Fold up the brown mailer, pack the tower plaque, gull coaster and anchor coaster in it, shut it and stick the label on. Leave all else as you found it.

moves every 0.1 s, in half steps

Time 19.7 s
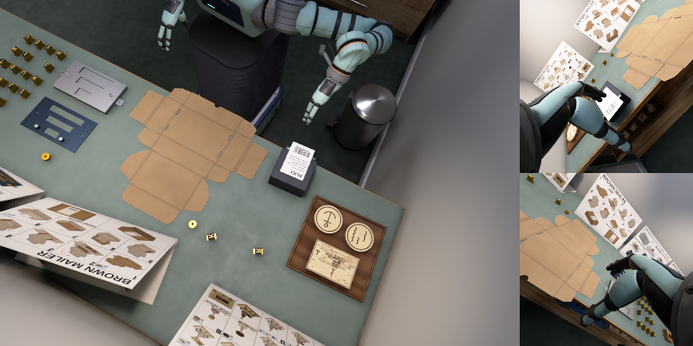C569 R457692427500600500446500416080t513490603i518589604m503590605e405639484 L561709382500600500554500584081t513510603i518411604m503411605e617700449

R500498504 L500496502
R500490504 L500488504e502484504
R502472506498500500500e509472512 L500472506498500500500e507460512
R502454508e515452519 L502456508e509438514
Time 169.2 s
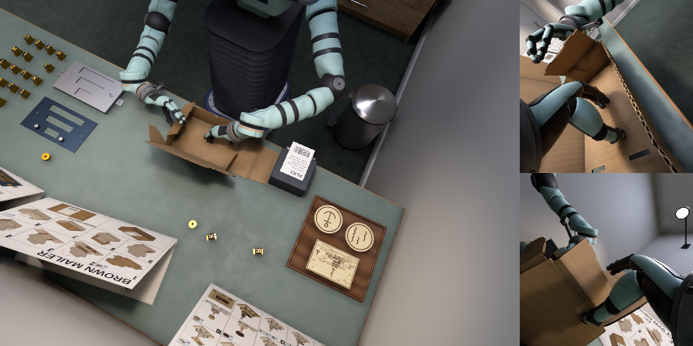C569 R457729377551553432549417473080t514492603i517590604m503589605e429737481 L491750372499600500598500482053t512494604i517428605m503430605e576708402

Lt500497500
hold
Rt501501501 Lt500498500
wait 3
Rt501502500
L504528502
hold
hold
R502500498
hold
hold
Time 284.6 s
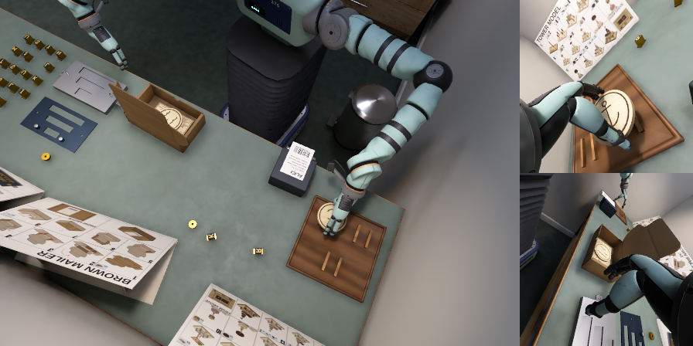C569 R406721428500600500566500425061t512502605i517577606m503576605e406688514 L577735307499600498531502595081t513508604i519402600m503410604e629665384

L470430530500504500500
L448452547500504500500
L431478562500506500500
L421492568500506500500
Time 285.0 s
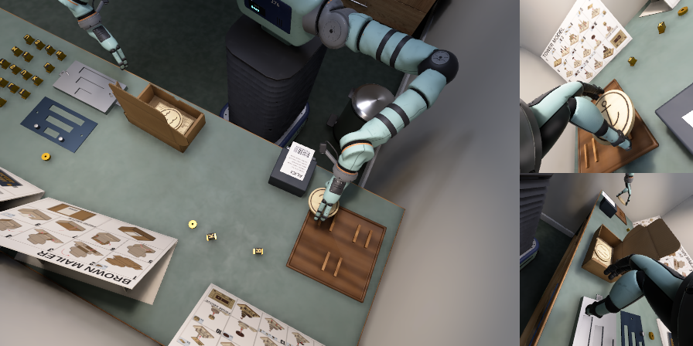C569 R406721428500600500566500425061t512502605i517577606m503576605e406688514 L566725317499600497534503594081t513508604i519402600m503410604e629660386

L420498570502506500500
L420496570502508500500
L422498572500508500500e478542467
L422498572500508502500
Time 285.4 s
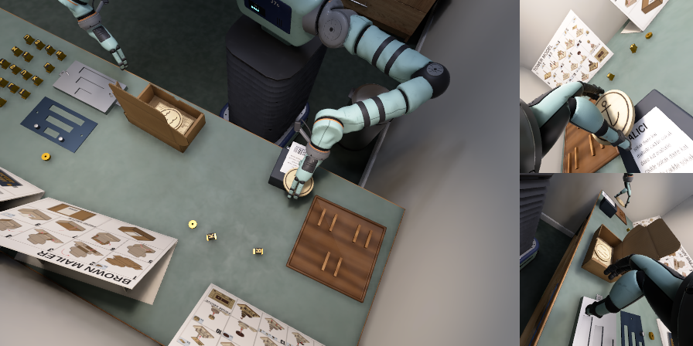C569 R406721428500600500566500425061t512502605i517577606m503576605e406688514 L548725332500600497538503592081t513508604i519402600m503410604e626667381

L420498570502506502500
L420498570502506500500
L420498570500508500500
L422498570500508500500
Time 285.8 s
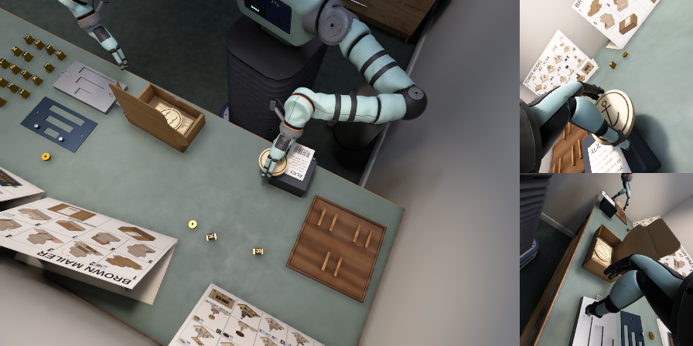C569 R406721428500600500566500425061t512502605i517577606m503576605e406688514 L529725348499600497543503590081t513508604i519402600m503410604e615679371

L422498570500506500500
L421498568500506500500
L419500568502506500500
L417500564500506500500
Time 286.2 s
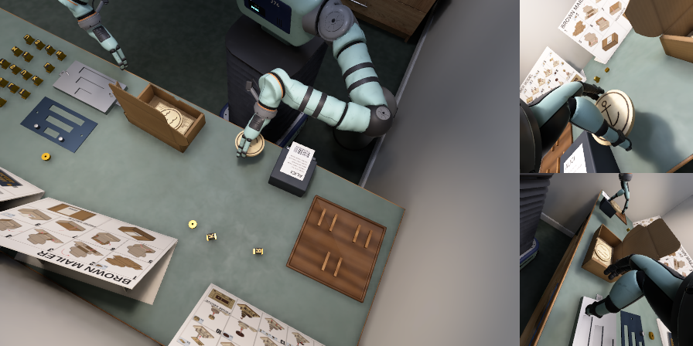C569 R406721428500600500566500425061t512502605i517577606m503576605e406688514 L511725363499600498547502588081t513508604i519402600m503410604e594688362

L415500563
L413502559
L411504557
L413504555
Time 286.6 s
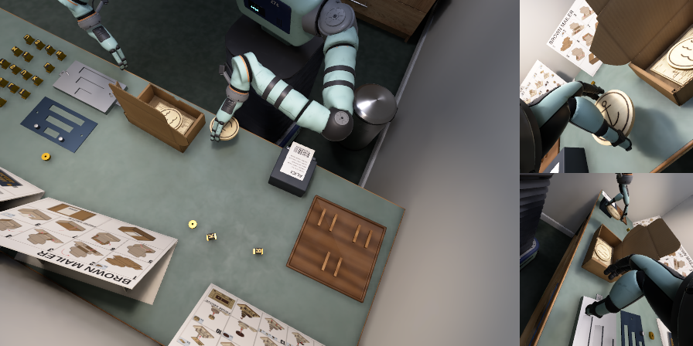C569 R406721429500600500566500425061t512502605i517577606m503576605e406688514 L491726376500600497548502587081t513508604i519402600m503410604e568690361

L413504555
L413504555e397512531
L413504553e404516539
L412506549
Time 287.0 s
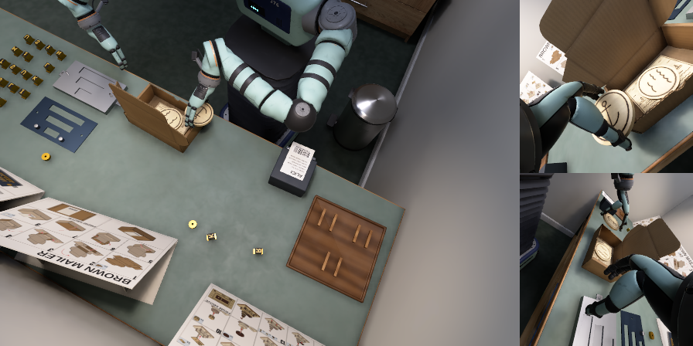C569 R406721429500600500566500425061t512502605i517577606m503576605e406688514 L471728388500600497548502588081t514508604i519402600m503410604e544690367

L416506540
L425508520
L434510497
L441512481
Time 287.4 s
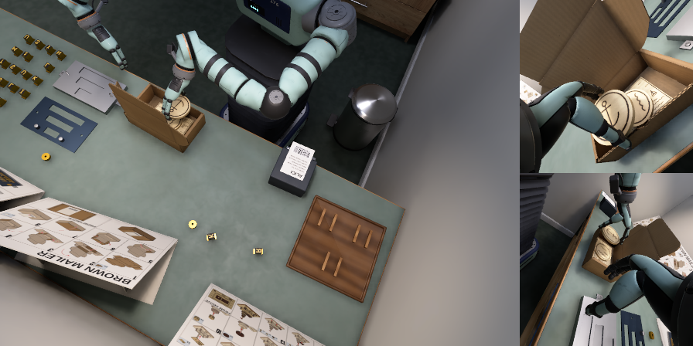C569 R406721429500600500566500425061t512502605i517577606m503576605e406688514 L452731393500600497548502587081t514508604i519402600m503410604e529692377

L449512475
L471508481
hold
hold
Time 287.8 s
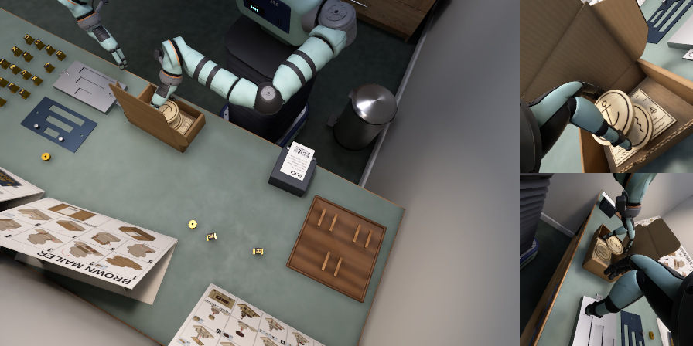C569 R406721429500600500566500425061t512502605i517577606m503576605e406688514 L445733389500600498549502587081t514508604i519402600m503410604e525694380

hold
L504496500500500502500
L502496500
L502512498
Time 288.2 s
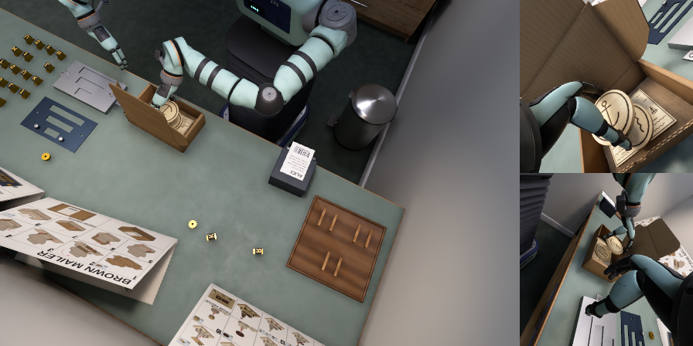C569 R406721429500600500566500425061t512502605i517577606m503576605e406688514 L445733389499600497549503587081t514508604i519402600m503410604e526694380

L500538498500502502500
L500550500
L500544502
L502532502
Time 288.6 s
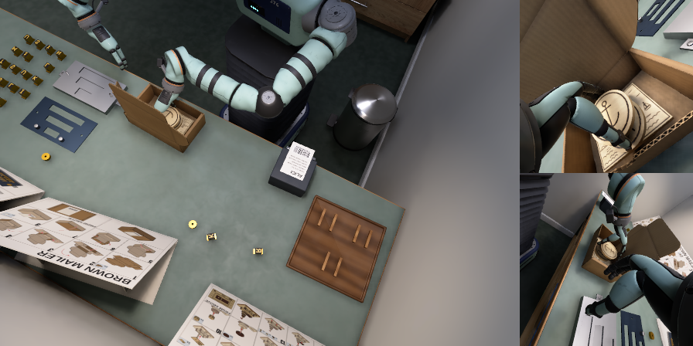C569 R406721429500600500566500425061t512502605i517577606m503576605e406688514 L444743389498600498549503587081t514508604i519402600m503410604e526700381

L504524502
L504512502
hold
Lt499491502i499502501
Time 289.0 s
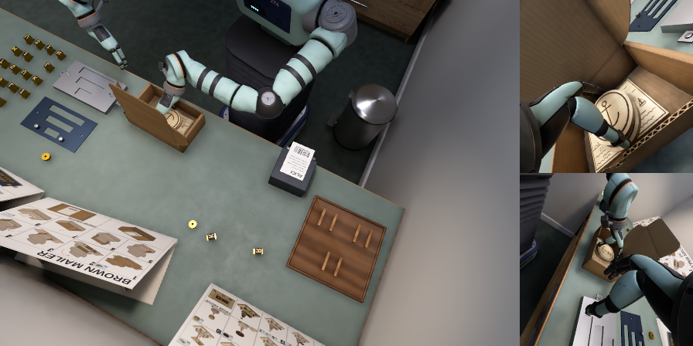C569 R406721429500600500566500425061t512502605i517577606m503576605e406688514 L444746389498600498549503587081t513508604i519402600m503410604e527701382

hold
hold
Lt500495501i500499500m500505501
Lt500499500m500499500
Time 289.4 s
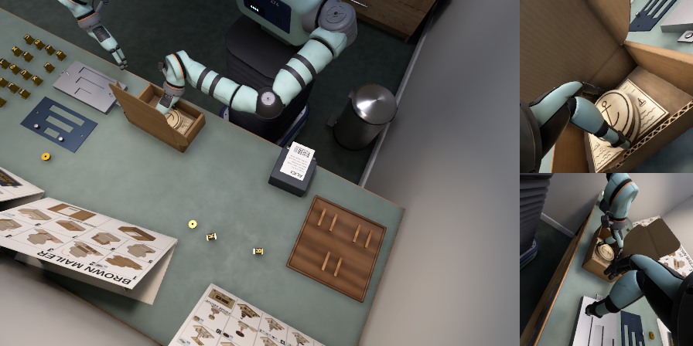C569 R406721429500600500566500425061t512502605i517577606m503576605e406688514 L444746389498600498549502587081t513508604i519404601m503410604e527701382

Lt500501500i501498499
Lt500501500i501497498m500498499
Lt500502499i501496497m500498498
Lt500503499i500495497m500497498
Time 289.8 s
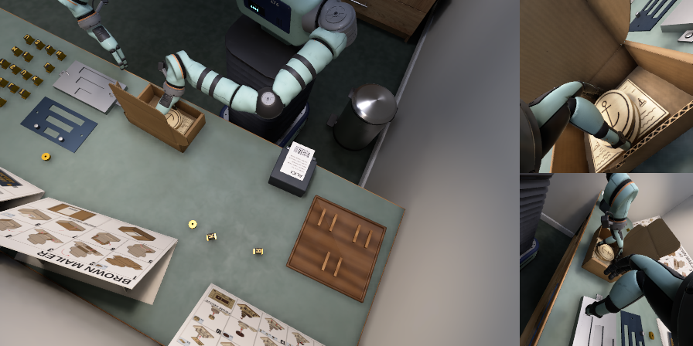C569 R406721429500600500566500425061t512502605i517577606m503576605e406688514 L444746389498600498549502587081t513510604i519403601m503408604e527701382

L504502502t500505498m500496498
Lt500505497i500496497m500498499
Lm500501500
Lt500502498i500498498
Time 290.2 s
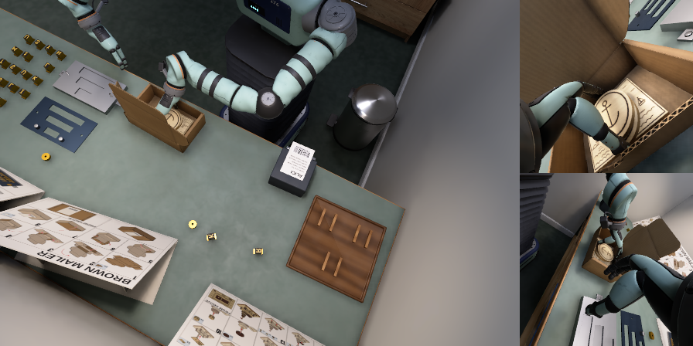C569 R406721429500600500566500425061t512502605i517577606m503576605e406688514 L444747389498600498549503587081t513514601i519401600m503405602e527702382

Lt500501500
Lt500500501i500498498
Lt500501500i499500500m500499500
Li499502500m501499500
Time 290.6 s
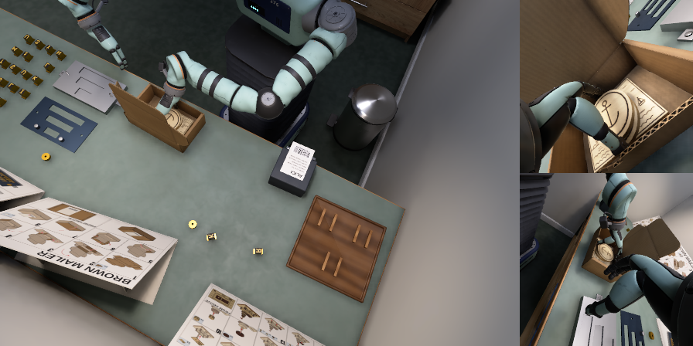C569 R406721429500600500566500425061t512502605i517577606m503576605e406688514 L444747389498600498549503587081t513515601i519403601m503406602e527702382

L502494500i499502500
L502490500i500502500
L502484502t499500500
L504478502
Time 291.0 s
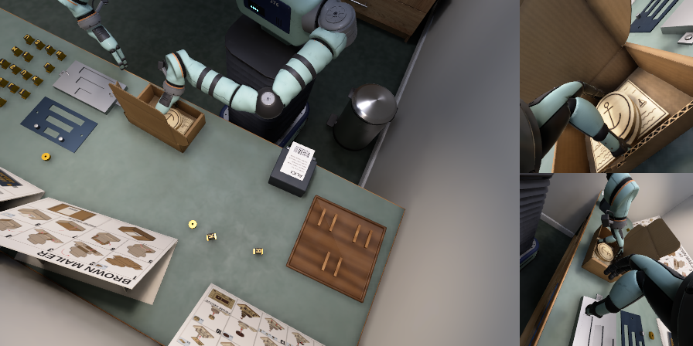C569 R406721429500600500566500425061t512502605i517577606m503576605e406688514 L444745389498600498549503587081t513516601i518408603m504406602e527701382

L504478500
Li500497498
Li500497498
Li500497498
Li500497498
Li500497498
Li500497498
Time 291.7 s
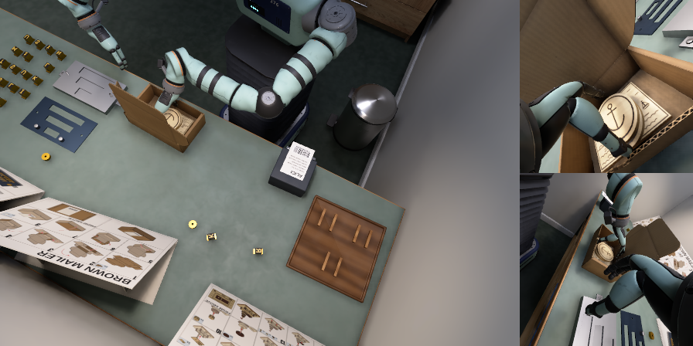C569 R406721429500600500566500425061t512502605i517577606m503576605e406688514 L444743389498600498549503587081t513516601i518409603m504406602e526700381

L506496500i500497498
Li500497498
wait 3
Lt500499501i500498499m500500501
Lt500497502i501500500m500502502
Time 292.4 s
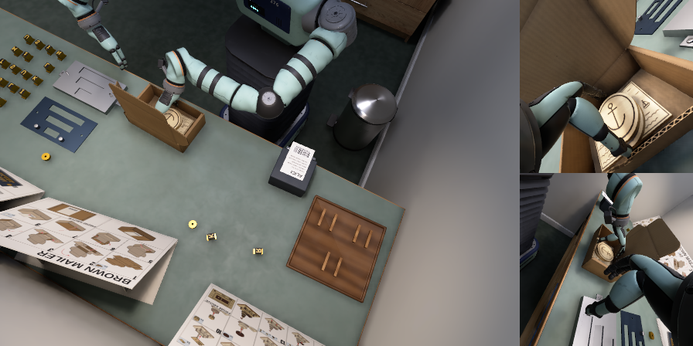C569 R406721429500600500566500425061t512502605i517577606m503576605e406688514 L445743389498600498549503587081t512516601i518409604m504406603e527700381

Lt500496502i500501500m500504502
Lt500495502i500501500m500504502
Lm500503501
hold
hold
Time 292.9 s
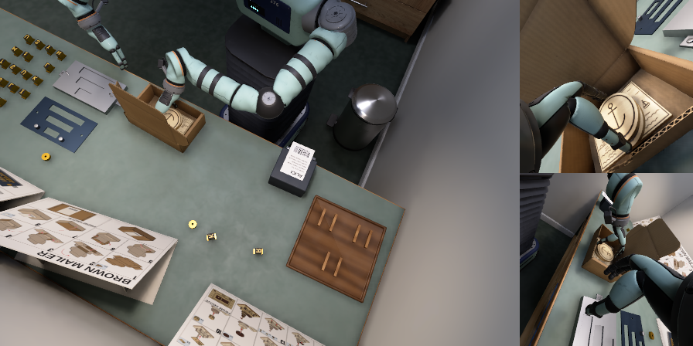C569 R406721429500600500566500425061t512502605i517577606m503576605e406688514 L445743389498600498549503587081t513511603i517414605m504410605e527700381

hold
L504492502500516500500t500490501i500504500m500506500
L504488502500530500500t500485501i500509500m500512500
L504486504502532500500t500485501i500509500m500513501
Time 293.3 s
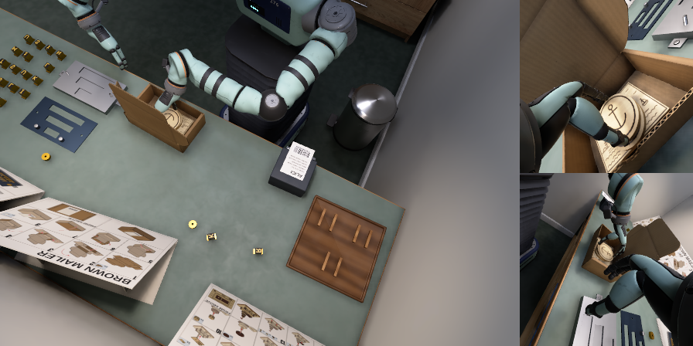C569 R406721429500600500566500425061t512502605i517577606m503576605e406688514 L445742389498600498561503579067t513500605i517421607m504418605e529700379

L504486504502534500500t500488500m500513501
L502486502500534500500t500489500i500506499m500512500
L502488502500534500500t500495500i500509500m500511500
L504488502502532500500t500495500i500509500m500505500
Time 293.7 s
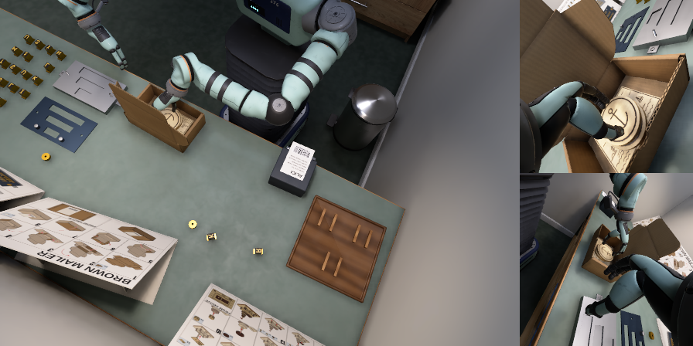C569 R406721429500600500566499425061t512502605i517577606m503576605e406688514 L445739390498600499580502560045t513489605i517430606m504432605e533699375

L504486504502532500500i500504500m500504500
L504486502500534500500t500500499i500499500m500501500
L504486502500534498500t500491499i500505499m500505499
L504486504502532498500t500499500i500502500m500501500
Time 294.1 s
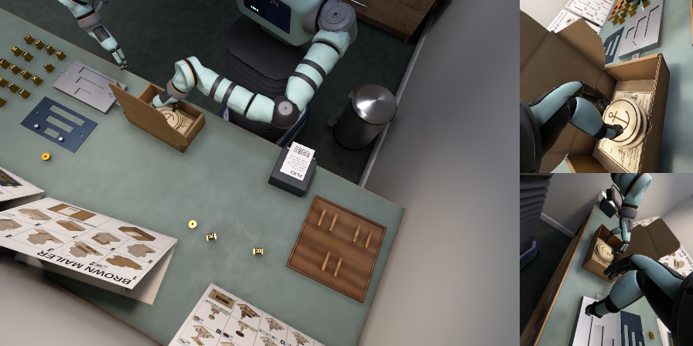C569 R406721429500600500566500425061t512502605i517577606m503576605e406688514 L445737390499600499593501537037t513485604i517435605m504435605e537698373

L502486504502530500500t500493499i500506499m500503499
L502490500500520502500t500503500i500499500m500499500
hold
hold
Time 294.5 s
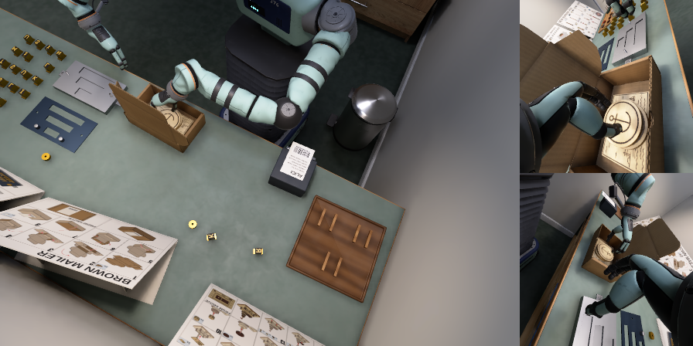C569 R406721429500600500566500425061t512502605i517577606m503576605e406688514 L445736390498600500597502526038t513486604i517435605m504435605e539698372

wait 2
R504496500 L504498500
L506498500500500498500 B500499501
R506496500 B500498501
R506498498 L504496498 B499497501
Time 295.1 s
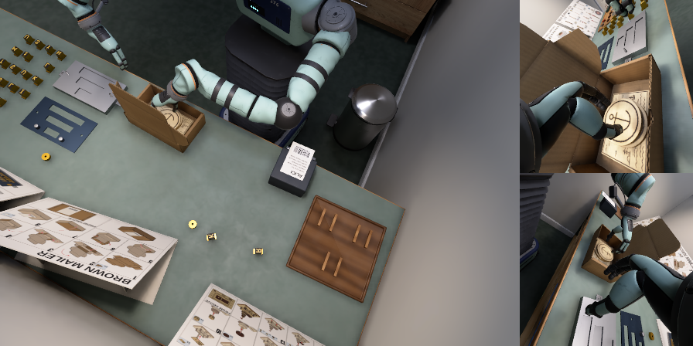C569 R406721428500600500566500425061t512502605i517577606m503576605e405688514 L445736390499600500596501526039t513486604i517435605m504435605e539698372

R506498498 L506496498 B499495502
R508496498500502500500 L508496498 B499494502
R510496497 L508498496500502500500 B499494502
R512496495 L510498493 B499493503
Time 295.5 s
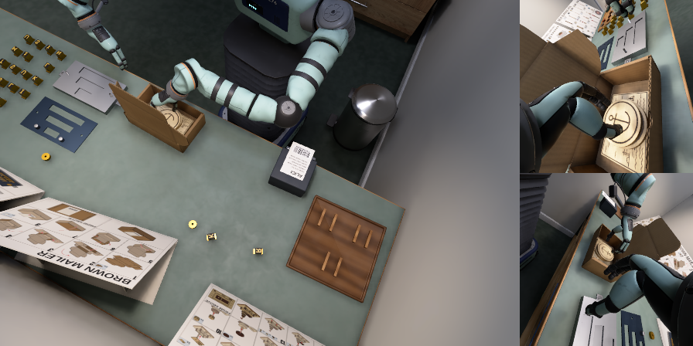C569 R406721429500600500566500425061t512502605i517577606m503576605e404688515 L445736391500600500597501526039t513486604i517435605m504435605e539698373

R512496493 L510496491 B499492503
R512496495500502500500 L510496491 B498492503
R512496495 L510496493500502502500 B498491504
R514496495 L512496493 B498489504
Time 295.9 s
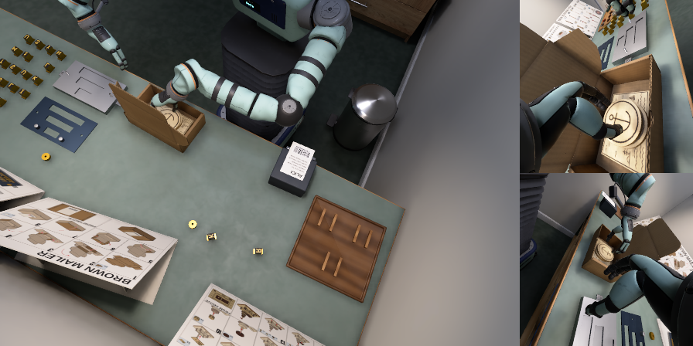C569 R406721428500600500566500425061t512502605i517577606m503576605e401688515 L445736390499600500596501526039t513486604i517435605m504435605e540698375

R514496493500502500500 L511498489500502500500 B498489504
R514498493 L511498489 B498489505
R518498491500502500500 L513496489500502500500 B498488505
R518496491 L513496489 B498487505
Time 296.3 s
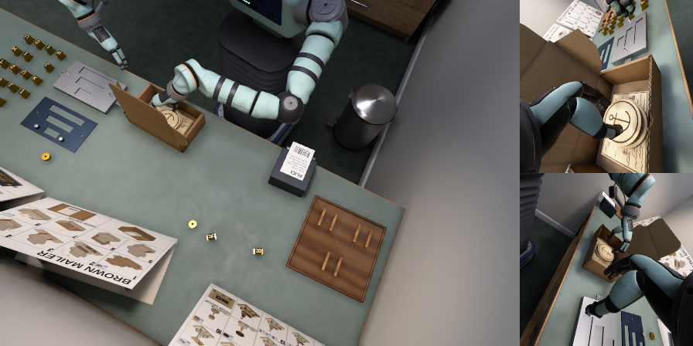C569 R406721428500600500566500425061t512502605i517577606m503576605e397688516 L445736390499600500596501526039t513486604i517435605m504435605e540698377

R516496491500502500500 L513496487500502500500 B498486505
R516496491500504500500 L515498487 B497485505
R518496491 L515498489500502500500 B497485506
R520496491498502500500 L515496489500504500500 B498485506
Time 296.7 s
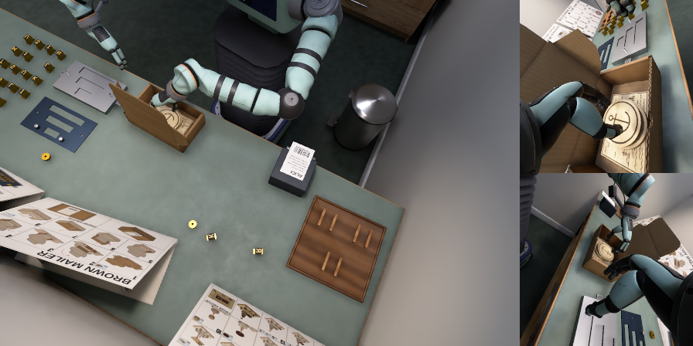C569 R406721429500600500566500425061t512502605i517577606m503576605e392689516 L445736391499600500596501527039t513486604i517435605m504435605e541698381

R519496489 L515496485 B498485506
R519498489500502500500 L515498483500502500500 B497485506
R519498489500504500500 L515496485500502500500 B497484506
R520496491 L517496487500502500500 B497483506
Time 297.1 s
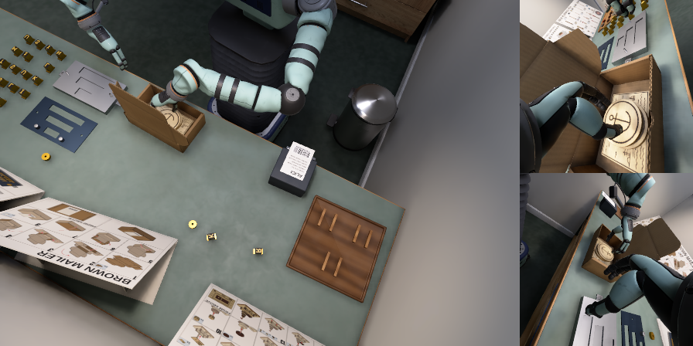C569 R406721428500600500566500425061t512502605i517577606m503576605e386689516 L445736390499600500596501526039t513486604i517435605m504435605e541698385

R518496491500502500500 L515498487500502500500 B497484506
R519496489 L515498487500502500500 B497484507
R521496487500502500500 L517496485500504500500 B497483507
R519496489500504500500 L517496485 B497483506
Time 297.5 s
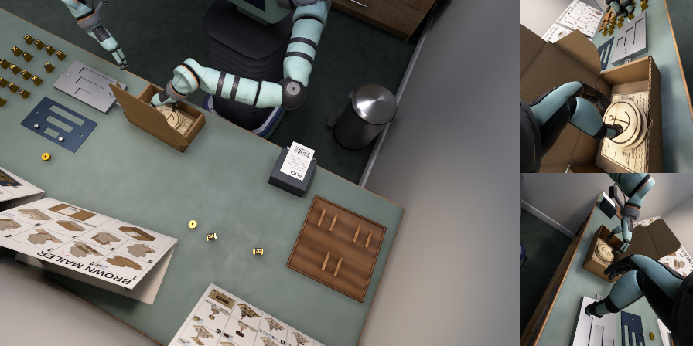C569 R406721428500600500566500425061t512502605i517577606m503576605e381690516 L445736391499600500597501526039t513486604i517435605m504435605e542698389

R518498491 L515496485500502500500 B497484506
R520498491498502500500 L515496487500502500500 B498484506
R521496489 L515498485500502500500 B498484506
R519496489500502500500 L515498485500502500500 B497484507
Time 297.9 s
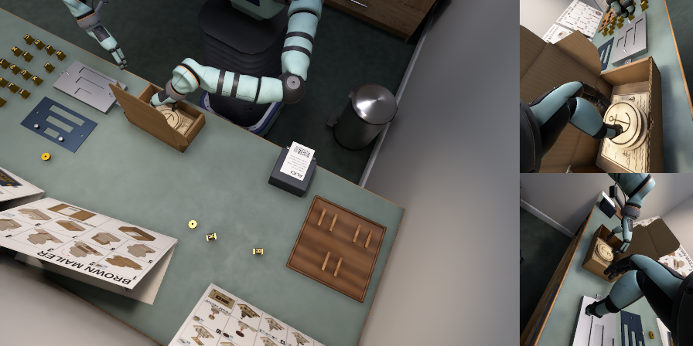C569 R406721429500600499566499425061t512502605i517577606m503576605e375690515 L445736391499600500596501526039t513486604i517435605m504435605e541698394

R517496489500504500500 L515498487500502500500 B497484506
R518496491 L515496489500504500500 B497485506
R518496491500502500500 L515496487 B497485506
R520496491 L515496487 B498485506
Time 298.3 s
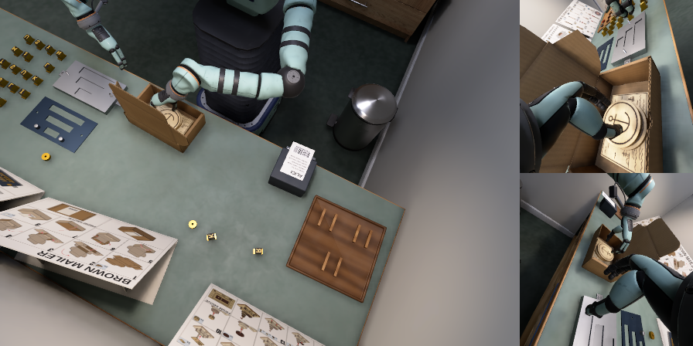C569 R405721429500600500566500425061t512502605i517577606m503576605e371691514 L445736391499600500596501526039t513486604i517435605m504435605e542698399

R518496491500502500500 L513496487500502500500 B498486505
R516498491 L511498487 B498487505
R516498493500502500500 L513498489500502500500 B498487505
R516496493 L514496491 B498488505
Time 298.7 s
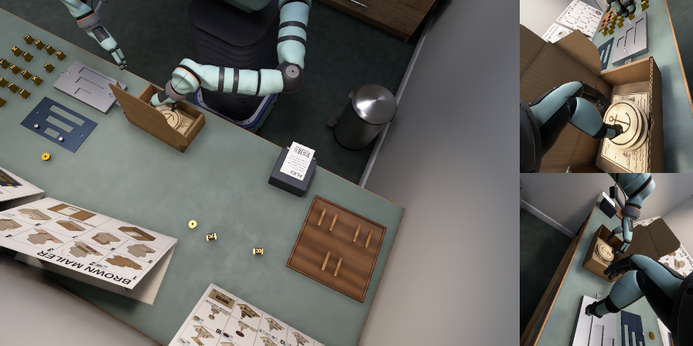C569 R405721429501600500566500425061t512502605i517577606m503576605e367691513 L445736391499600500596501527039t513486604i517435605m504435605e541698403

R514496493500502500500 L512496491500502500500 B498488505
R514496493 L512498491 B498489504
R512498495498502500500 L510498493500502500500 B498490504
R512498495 L510496493 B498491503
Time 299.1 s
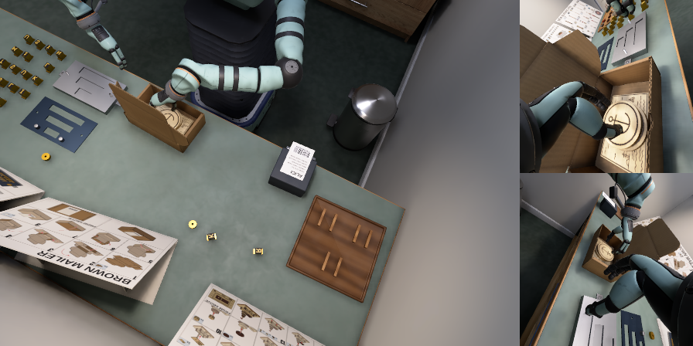C569 R405721429501600500566499425061t512502605i517577606m503576605e363691512 L445736391499600501596500526039t513486604i517435605m504435605e540698407

R510496495500502502500 L510496493 B498491503
R510496495 L508496494 B499492503
R510496497 L508498496500502500500 B499493503
R508498496 L506498496 B499494502
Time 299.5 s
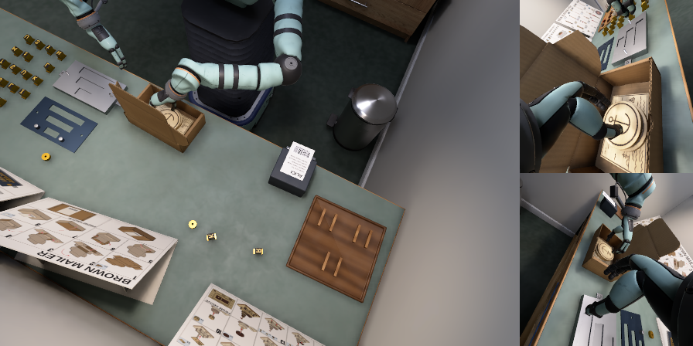C569 R405721429500600500566500425061t512502605i517577606m503576605e361691511 L445736391500600501596500527039t513486604i517435605m504435605e540698409

R508496498500502500500 L506496496 B499495502
R506496500 L506496498 B499496502
R506496500 B499497501
L504496500
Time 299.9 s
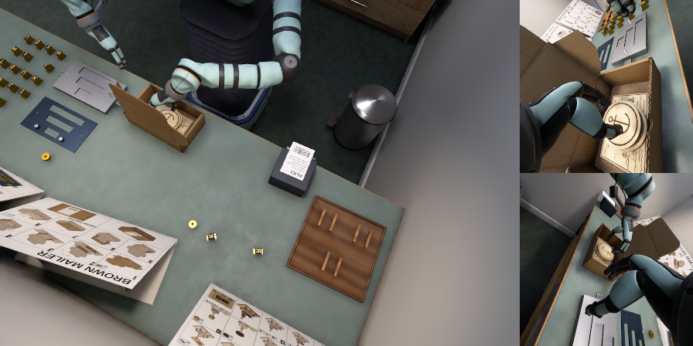C569 R405721429500600500566500425061t512502605i517577606m503576605e360691511 L445736391500600501596500527039t513486604i517435605m504435605e539698411

B500499501
R502498500
hold
hold
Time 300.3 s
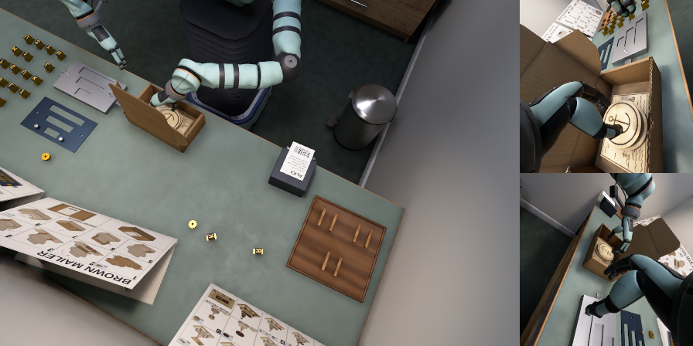C569 R405721429500600500566500425061t512502605i517577606m503576605e360691511 L445736391500600501596500527039t513486604i517435605m504435605e539698411

hold
R502496500502512492500t500502500i500497500m500496500 L504510502
R502496498503524482500i500496500m500495500 L504524502
R502496498503528478500m500495500 L502524500498502500500
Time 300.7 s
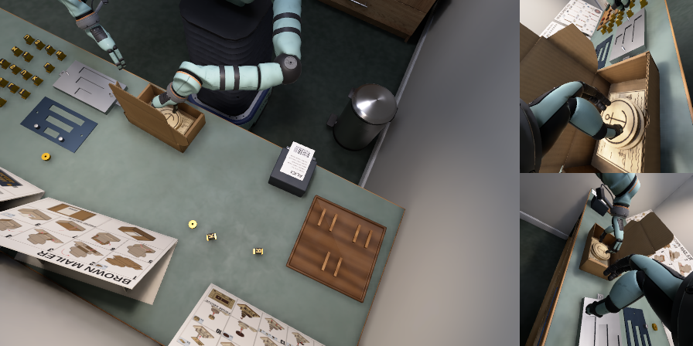C569 R406721428509600501556496418057t513503605i517574606m503572605e360692512 L445740391500600500596500527039t513486604i517435605m504435605e540699411

R502496498503528478500t500502500i500496500m500497500 L502518502
R504496498503528480500t500503500i500496500m500498500 L502514502
R504496498503528480500i500497500 L502512502
R502496498503528478500 L502506502
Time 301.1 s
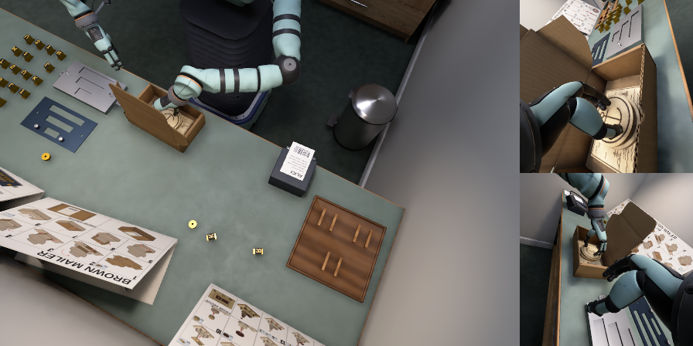C569 R406721427525597500536490407051t513506605i517570606m503570605e359693515 L445743391500600500597500526039t513486604i517435605m504435605e540702412

R502496498503528478500t500503500
R504496498501526480500t500501500i500498500m500499500
R504498500501526480500t501513499i500491499m500495499
R502498500503528480500t500501500i501500500m500500499
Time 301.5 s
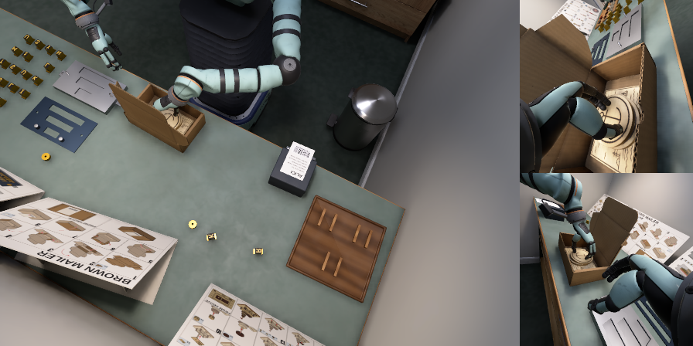C569 R407720427540591495513488402042t513512605i517565605m504568605e358694519 L445743391499600500597501526039t513486604i517435605m504435605e540702412

R502498498503528478500i500502500m500501500
R504496496503526478500i500505500
R502498496503526478500
R502498496503526478500
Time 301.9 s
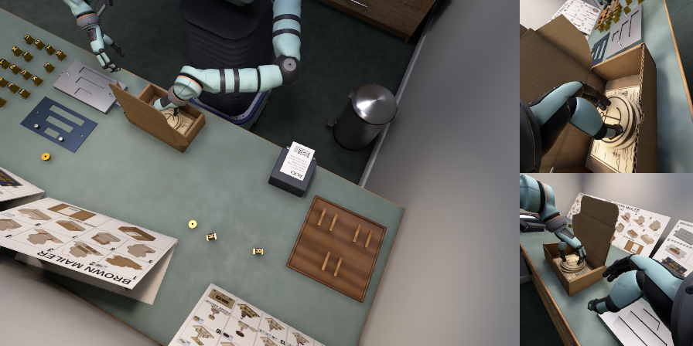C569 R408720425554583487491490401048t513509605i518569605m503570605e358696522 L445743391499600500597501526039t513486604i517435605m504435605e540702412

R502498496503526476500 L502498502
R502500494503524476500
R499498490501524476500
R497500486499522474500
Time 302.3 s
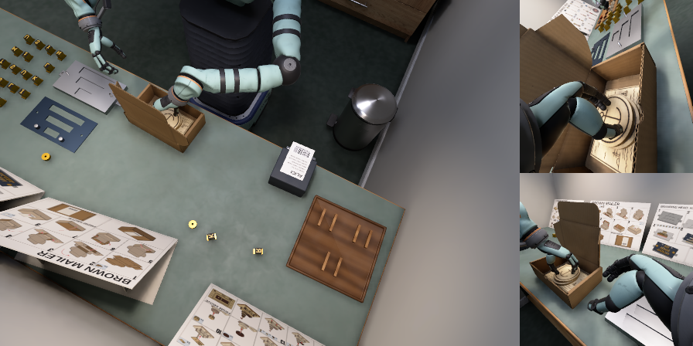C569 R408720423566572477471496404048t513509605i518570605m503570605e358698524 L445743391499600500597501526039t513486604i517435605m504435605e540702412

R497502480498518470500 Li501500500
R493504472496512468500
R490504464492504468500
R486506457488498469500
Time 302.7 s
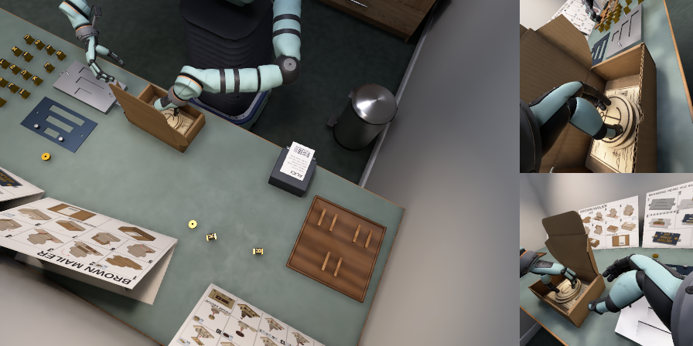C569 R406721415580553470465501406048t513509605i518570605m503570605e360705522 L445743391499600500597501526039t513486604i518435605m504435605e540702412

R484506457488496471500
R491502474491498482500 Lt500501501
R498498492
hold
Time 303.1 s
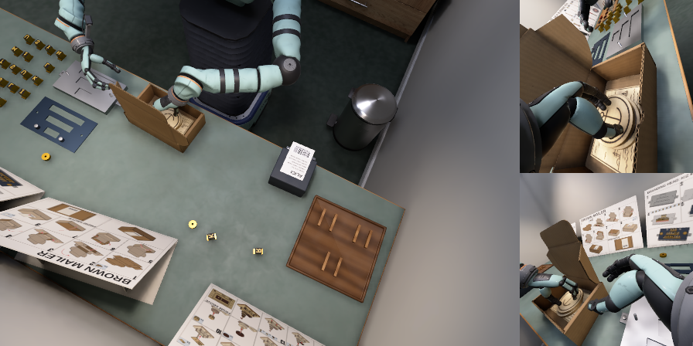C569 R404722410585542469466500406048t513509605i518570605m503570605e364712518 L445743391500600500597500526039t513487605i518435605m504435605e540702412

hold
Li499500500
R502498502
R504498502
Lt500501500
